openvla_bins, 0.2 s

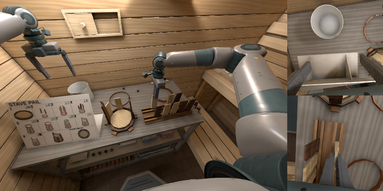R 83 6 671, 0 71 70, -23 -68 69, 7. L -484 -123 561, 0 71 70, 97 -17 17, 128. Base. Camera 1508, 0 -71 -71

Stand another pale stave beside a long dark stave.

106 119 120 128 152 152 0 128 128 128 128 128 128 255 128 128 128
